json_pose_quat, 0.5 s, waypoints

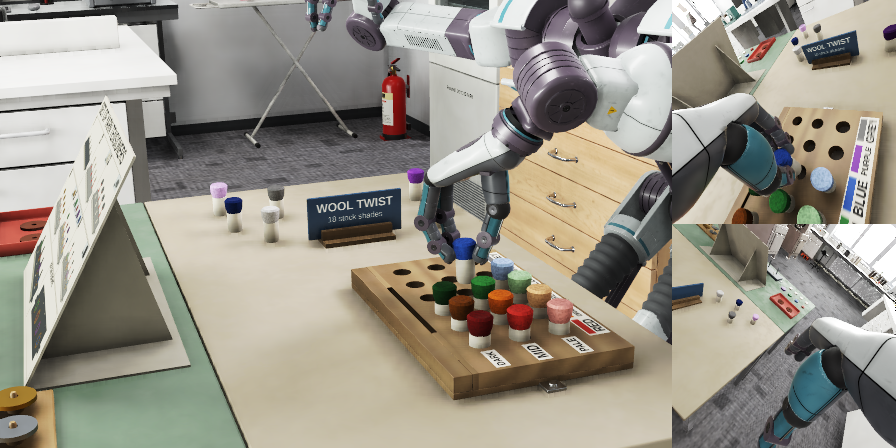R 470 -364 1157, 0 0 -100, 100 0 0, 119, tips 21 -14 152, 30 130 154, 6 130 155. L 810 390 941, 0 -1 -100, -48 88 -1, 17, tips 21 -38 153, 34 -75 155, 9 -77 155. Base. Camera 1621 1328 1366, -52 -80 -30, -83 55 -4
{"right": {"position": [0.470, -0.364, 1.157], "rotation": [0.000, 0.707, 0.707, 0.000], "gripper": 0.119, "thumb": [0.021, -0.014, 0.152], "index": [0.030, 0.130, 0.154], "middle": [0.006, 0.130, 0.155]}, "left": {"position": [0.810, 0.390, 0.941], "rotation": [0.002, 0.247, -0.969, 0.004], "gripper": 0.017, "thumb": [0.021, -0.038, 0.153], "index": [0.034, -0.075, 0.155], "middle": [0.009, -0.077, 0.155]}, "base": [0.000, 0.000, 0.000]}

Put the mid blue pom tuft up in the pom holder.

{"left": {"position": [0.809, 0.390, 0.930], "rotation": [0.001, 0.247, -0.969, 0.003], "gripper": 0.002, "thumb": [0.022, -0.045, 0.152], "index": [0.033, -0.071, 0.154], "middle": [0.009, -0.075, 0.154]}}
